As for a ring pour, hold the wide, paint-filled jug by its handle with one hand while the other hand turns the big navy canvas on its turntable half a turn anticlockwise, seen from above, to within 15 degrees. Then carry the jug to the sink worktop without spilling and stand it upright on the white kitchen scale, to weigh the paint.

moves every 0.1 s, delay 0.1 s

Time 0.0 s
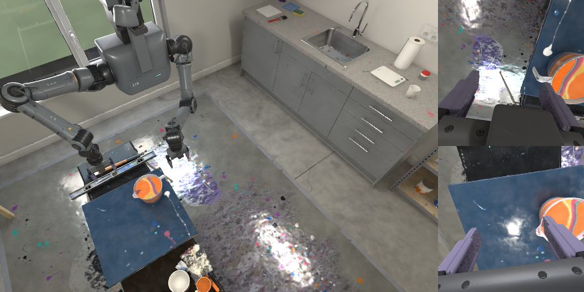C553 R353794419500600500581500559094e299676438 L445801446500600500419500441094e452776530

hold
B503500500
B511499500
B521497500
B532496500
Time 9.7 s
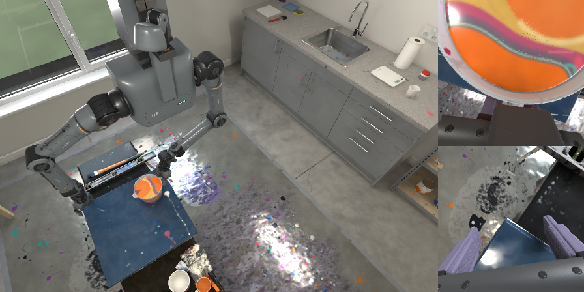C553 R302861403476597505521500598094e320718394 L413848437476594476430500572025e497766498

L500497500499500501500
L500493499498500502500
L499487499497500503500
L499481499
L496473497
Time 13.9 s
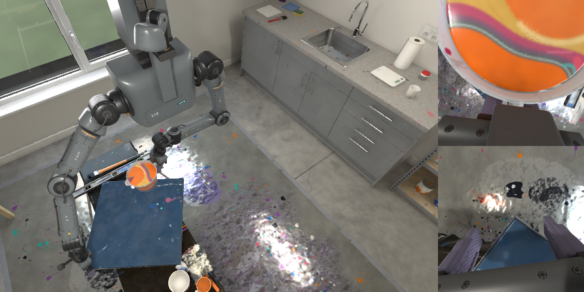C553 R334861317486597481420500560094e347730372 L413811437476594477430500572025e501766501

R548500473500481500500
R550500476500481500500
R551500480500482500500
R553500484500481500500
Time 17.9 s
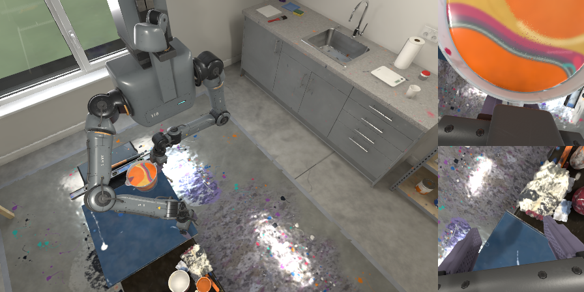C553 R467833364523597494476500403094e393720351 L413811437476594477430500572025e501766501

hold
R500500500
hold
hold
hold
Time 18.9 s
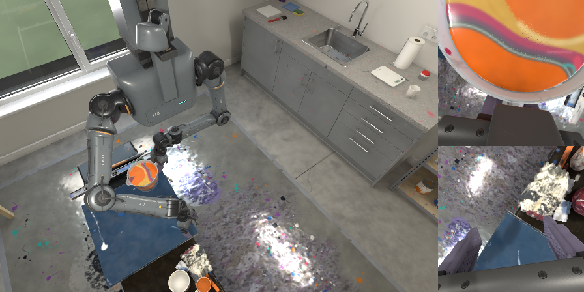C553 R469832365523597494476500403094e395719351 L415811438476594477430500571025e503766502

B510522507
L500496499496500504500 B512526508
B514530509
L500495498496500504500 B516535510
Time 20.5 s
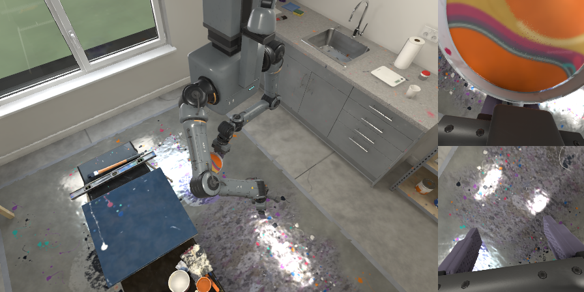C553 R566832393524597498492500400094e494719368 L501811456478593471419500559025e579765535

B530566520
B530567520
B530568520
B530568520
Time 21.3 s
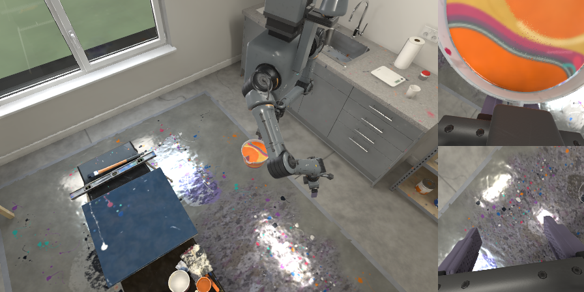C553 R637832426524597501504500400094e569719392 L565811480482593468413500549025e633765567

B528562519
B527560518
B526558517
B526555516
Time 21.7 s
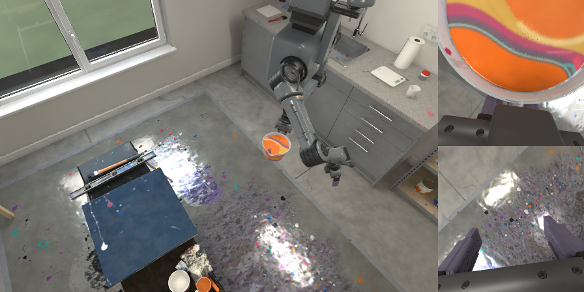C553 R669832444524597502510500400094e603719406 L594811494484593467410500544025e657765585

B523553516
B520551515
B518548514
B517544513
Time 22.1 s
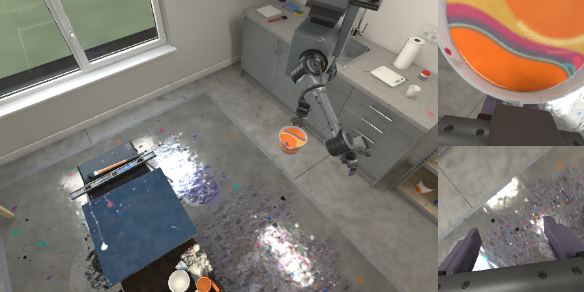C553 R695832461524597503515500401094e631719420 L618811508486593466408500539025e676765602

B517540512
B516536511
B514532509
B512527508
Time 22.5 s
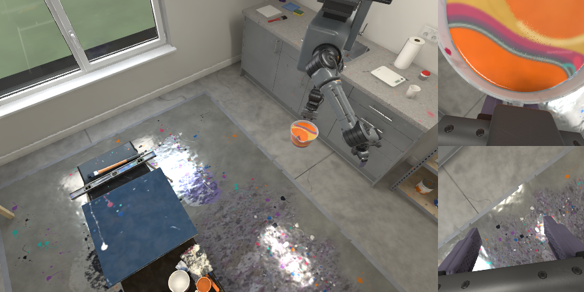C553 R714832476524597504518500402094e652719432 L636811519487593466407500536025e690765615

R499500499 B511523507
B509519506
B507515505
B505510503
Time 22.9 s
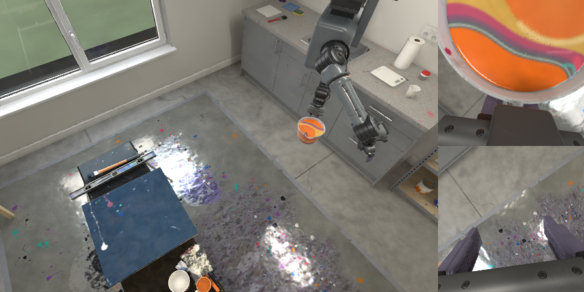C553 R726832484523597505521500402094e664719439 L646811526488593466406500534025e698765623

B503506501
hold
hold
hold
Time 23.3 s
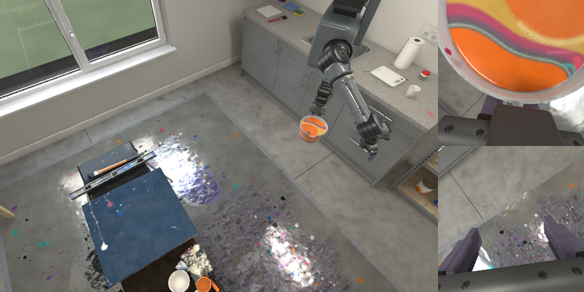C553 R729832486523597505521500402094e668719441 L649811528488593466406500533025e700765625

hold
hold
L502496502
L503496503496499502500
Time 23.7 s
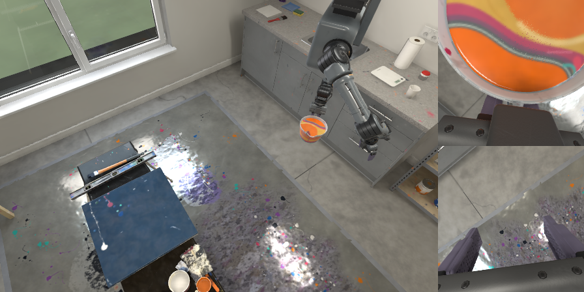C553 R729832486523597505521500402094e668719441 L648811528488593466406500533025e700765625

L507496505496497502500
L509495506496496501500
L514495510496495501500
L517495513496494501500
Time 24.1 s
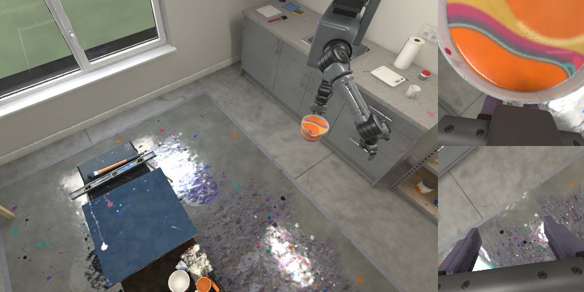C553 R728832486523597505521500402094e668719441 L651811531489593465405500530025e703765628

L520495517496493502500
L523495519496492502500
L526495521497490501500
L529495522497490501500
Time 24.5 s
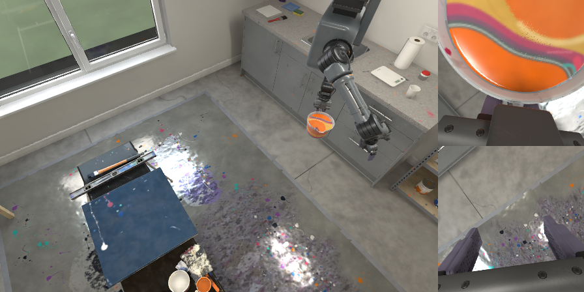C553 R728832486523597505521500402094e668719441 L659811538492593464402499519025e711762635

L530495523496490501500
L529496525496490501500e531481514
L531495523497490500500e528480514
L531496523497490501500e524478517
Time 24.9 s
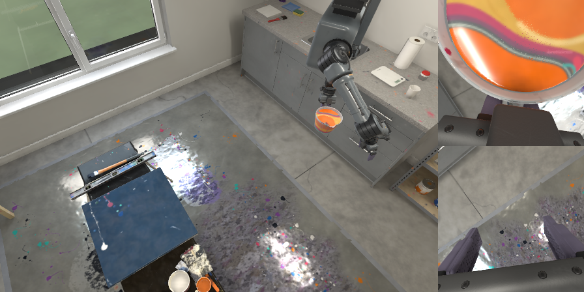C553 R728832486523597505521500402094e668719441 L672810550498593463400499503025e722755644

L531496524496490501500e522476520
L531496525496490501500e517475522
L531495523496490501500e511474525
L532496523497490500500e506474527
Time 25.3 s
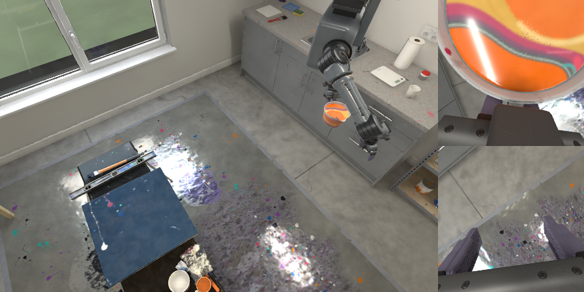C553 R729832486523597505521500402094e668719441 L684810561504593464401499486025e731746654

L533496524497489500500e504473527
L532496524496489501500e503470527
L532496524496490500500e502469526
L532495524496490499500e501468524
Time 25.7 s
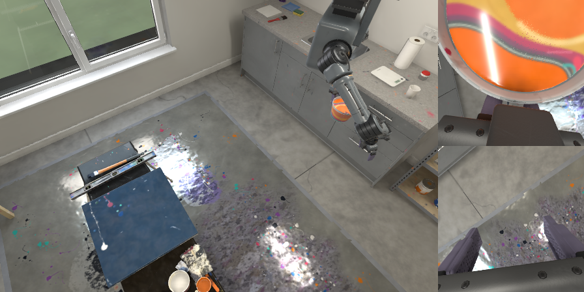C553 R728832486523597505521500402094e667720441 L696810573510593465405498469025e734735667

L533496524496490499500e500468522
L533496525496490498500e500468521
L532495525497490498500e500468517
L531494524497490499500e499468516
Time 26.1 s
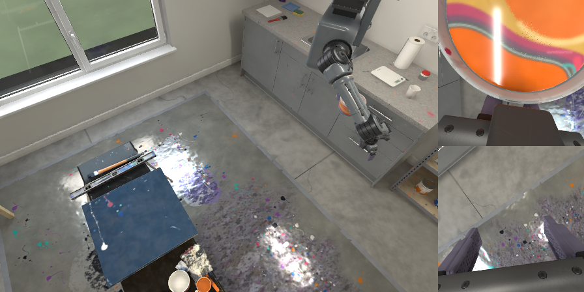C553 R728832486523597505521500402094e667720441 L709809584516593467411499454025e735722677

L533495524496489499500e497469516
L533495525496489498500e496471514
L532494525496489498500e494469514
L532494524497490498500e493471512
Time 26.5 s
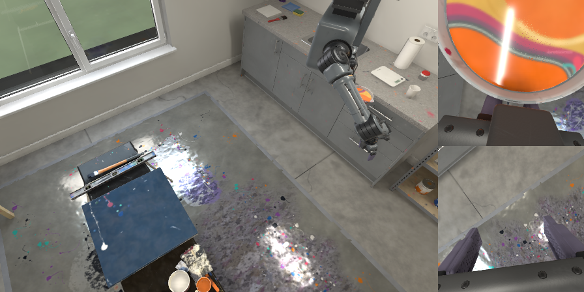C553 R728832486523597505521500402094e667720441 L722809596521593471420499440025e736708683

L532495525497490497500e494473510
L532495525497489497500e494475509
L531494525497489497500e494476509
L532494525497489496500e494479508
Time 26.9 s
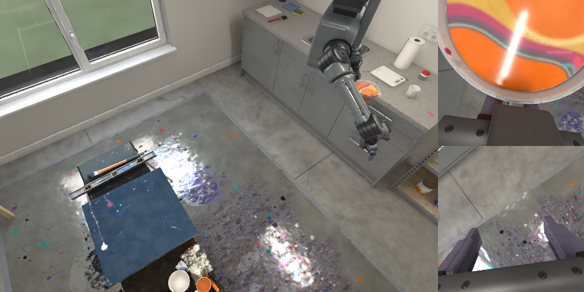C553 R728832486523597505521500402094e668719441 L734809608525593475431499428025e734696687

L531494525497489496500e493484507
L531494525497490496500
L531494526497490497500
L532494526497489496500
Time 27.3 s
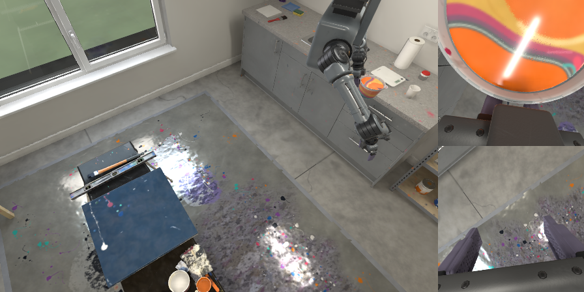C553 R728832486523597505521500402094e668719441 L747808619529593479444499417025e732688690

Re500500500 L532494525498489495500e499489501
L530494525498490496500e499486501
L532494528498489496500e498486501
L536492529498488495500e496490503
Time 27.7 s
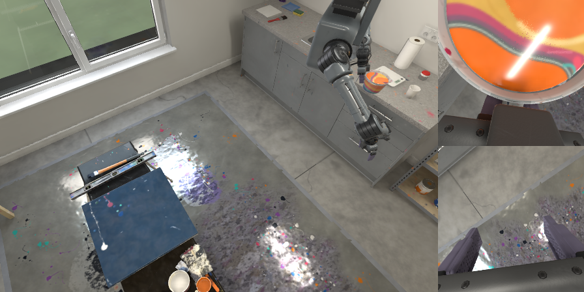C553 R728832486523597505521500402094e668719441 L758808630532593484458499409025e730683691

L532493525498489495500
L531494526498490496500
L530494526498490496500
L531494527499489495500
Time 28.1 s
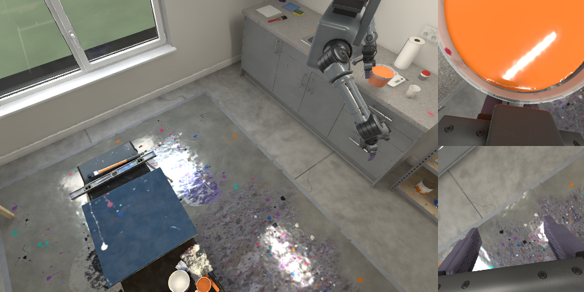C553 R728832486523597505521500402094e668719441 L772808643534594489474498403025e729680692

L531494526499490495500
L531493527499490495500
L532493527499489495500
L531493527500489495500
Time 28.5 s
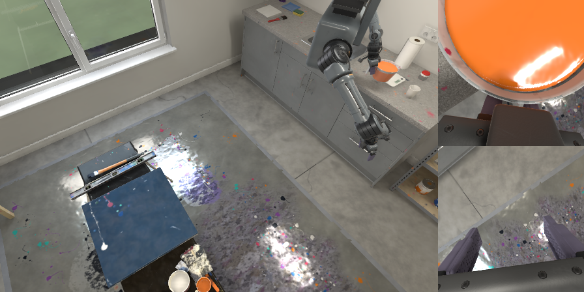C553 R728832486523597505521500402094e668719441 L784807655535594494491497400025e730680692

L530494527500490495500
L531493527500490494500
L530493527500490495500
L528493525501490495500
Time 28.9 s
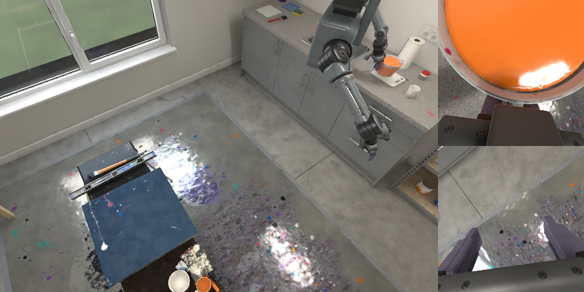C553 R728832486523597505521500402094e668719441 L796807667535594500508497400025e731682691

L525494522501492495500
L523494520501493495500
L520493518501494495500
L518493516501494495500
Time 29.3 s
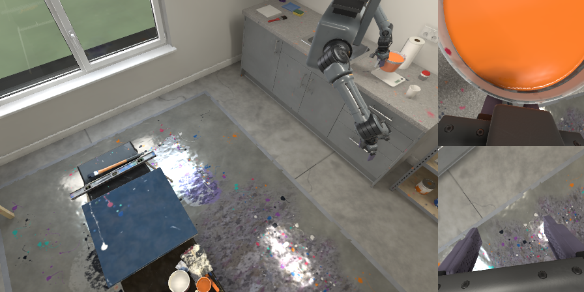C553 R728832486523597505521500402094e668719441 L806807676534594504521497402025e734686689

L514494513501495495500
L511494509502497495500
L509494507502498495500
L507495505
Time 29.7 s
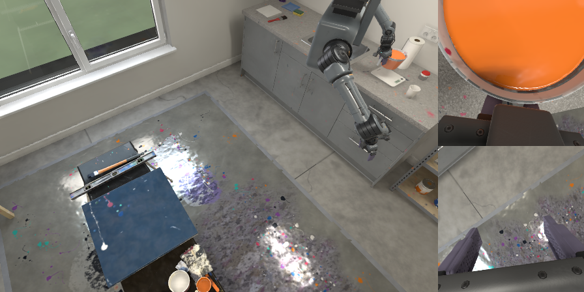C553 R728832486523597505521500402094e668719441 L812806682534594507528497404025e735688688

L504495503502500495500
L503495502503500495500
L502495502503500496500
L503495501503500496500
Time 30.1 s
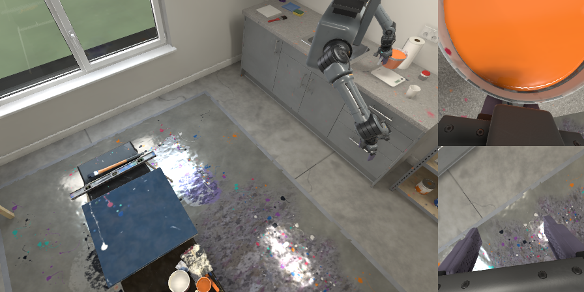C553 R728832486523597505521500402094e668719441 L813806683535593508529498404025e736689688

L503494501
hold
hold
L503495501502500496500
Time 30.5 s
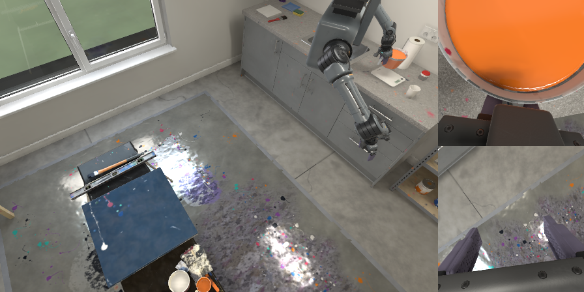C553 R728832486523597505521500402094e668719441 L813806682535593510529499404025e736689688

L503495501
hold
hold
hold
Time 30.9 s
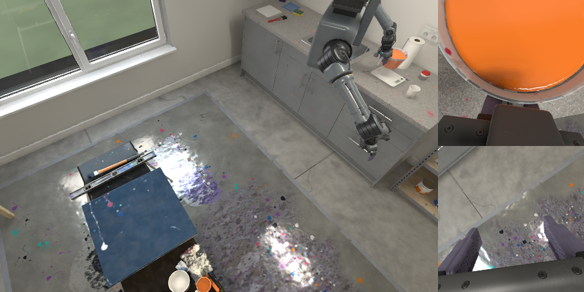C553 R728832486523597505521500402094e668719441 L813806682534593510529500404025e736689687

hold
hold
hold
hold
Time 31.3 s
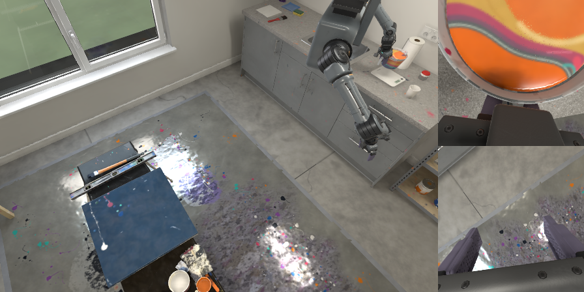C553 R728832486523597505521500402094e668719441 L813806682534593510529500404025e736689688

hold
L503496502
L504498502
L505503501
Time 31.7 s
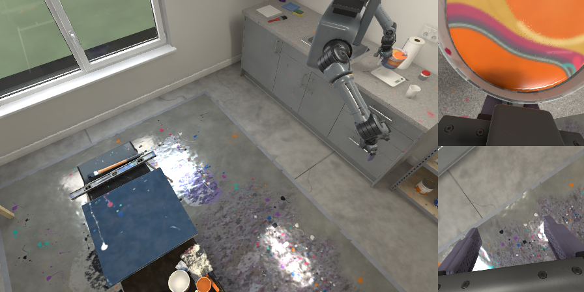C553 R728832486523597505521500402094e668719441 L813806683534593510529500404025e736689687

L506508501
L508515500
L510519500
L510521500
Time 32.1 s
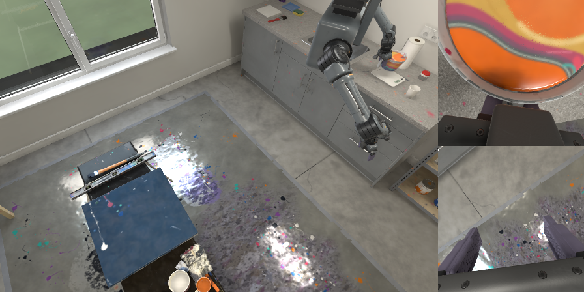C553 R728832486523597505521500402094e668719441 L814812682534594510529500404025e738694685

L510520501
L509518502502500496500
L508514502
L506509501
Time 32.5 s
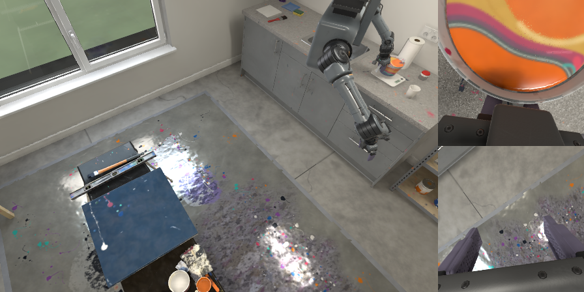C553 R728832486523597505521500402094e668719441 L817824682533594510529500404025e742704680

L504505502
L504502502
L504500502
L503500501
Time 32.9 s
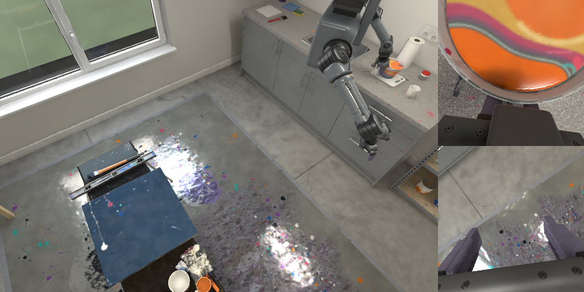C553 R728832486523597505521500402094e668719441 L818829682534594510529500404025e743708677

L501501501
L501502501
hold
hold
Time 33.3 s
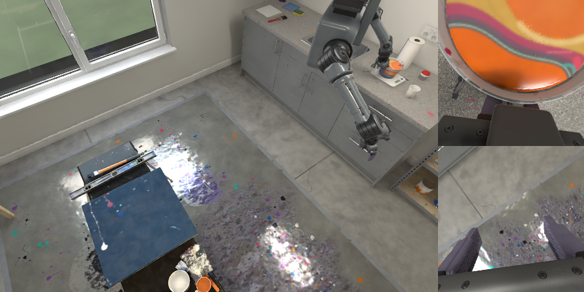C553 R728832486523597505521500402094e668719441 L819829682535593511529500404025e743709677

L500496500501500496500
hold
hold
hold
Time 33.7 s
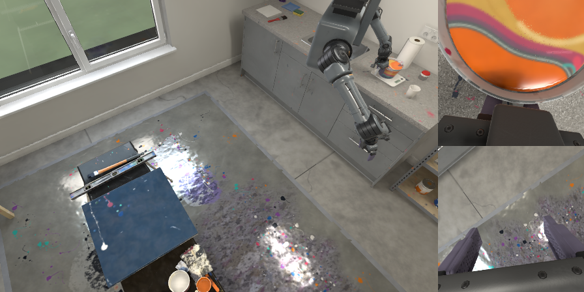C553 R728832486523597505521500402094e668719441 L818829682535593511529500404025e743708677

L500495500
hold
L502495502
hold
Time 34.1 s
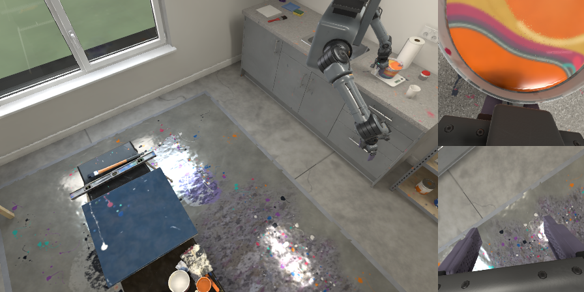C553 R728832486523597505521500402094e668719441 L817829682535593511529500404025e742708678

hold
hold
L504499502500500500521
hold
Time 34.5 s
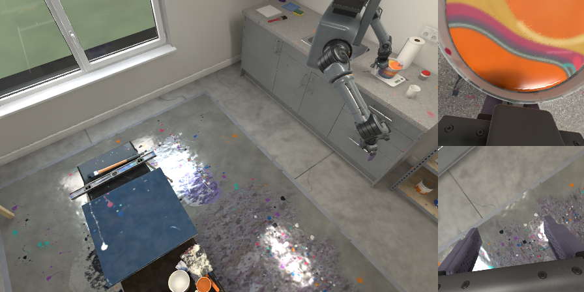C553 R728832486523597505521500402094e668719441 L817829682535593511529500404025e743708678

hold
hold
hold
hold
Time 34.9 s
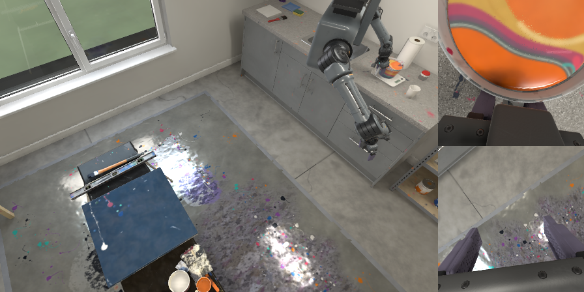C553 R728832486523597505521500402094e668719441 L819828683535593511530500404046e743708677

L499501499500500500512
L498499499500500501500
L498496499500500501509
L494484498
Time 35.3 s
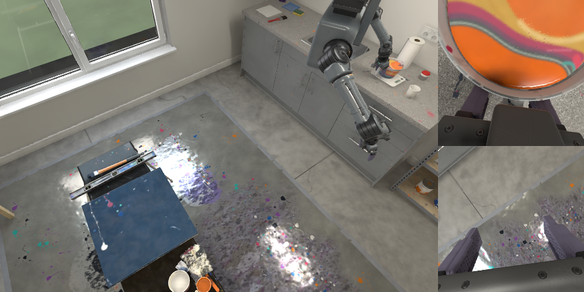C553 R729832486523597505521500402094e668719441 L818829682534593511530500404058e743708677

L487470497500500500513
L482461496
L480458495500500501511
L482460494
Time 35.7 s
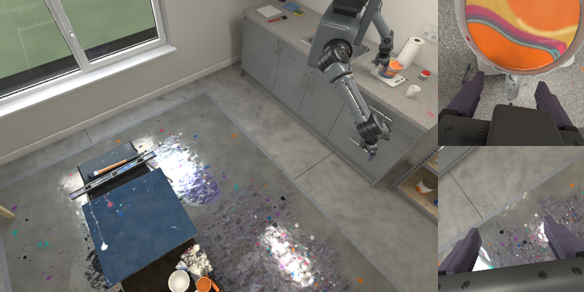C553 R729832486523597505521500402094e668719441 L813817681534593511530500404080e739697684

L485466495499500500503
L489476497
L493485498
L497492498
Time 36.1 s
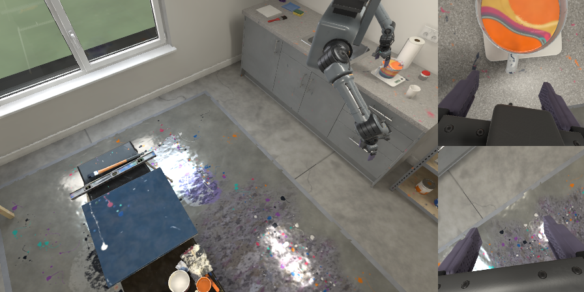C553 R729832486523597505521500402094e668719441 L806802679534593510530500405094e733683690

hold
L500500500
hold
hold
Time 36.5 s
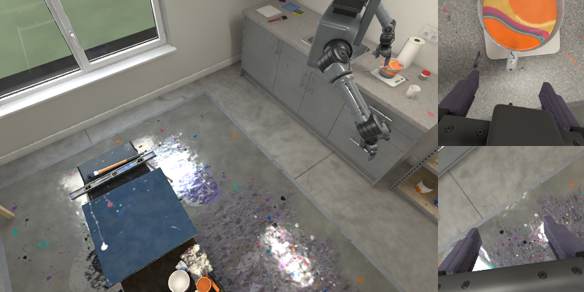C553 R729832486523597505521500402094e668719441 L806800678534593510530500405094e732682690

hold
hold
hold
hold
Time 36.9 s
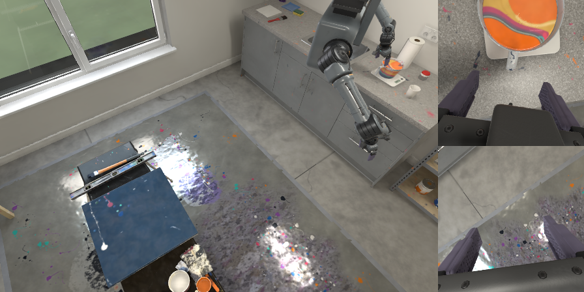C553 R729832486523597505521500402094e668719441 L806800678534594510530500405094e732682690

hold
hold
hold
hold
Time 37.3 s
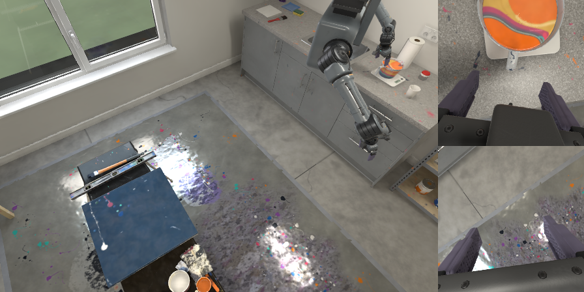C553 R729832486523597505521500402094e668719441 L806800678534594510530500404094e732682690

hold
hold
hold
hold
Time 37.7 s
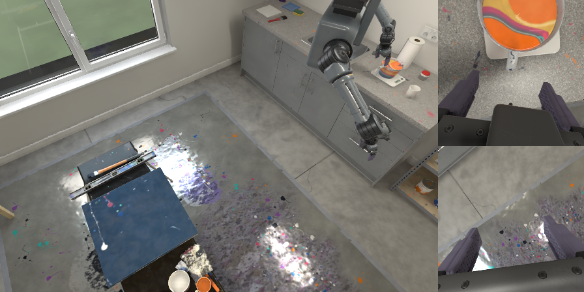C553 R729832486523597505521500402094e668719441 L806800678534594510530500404094e732682690

done
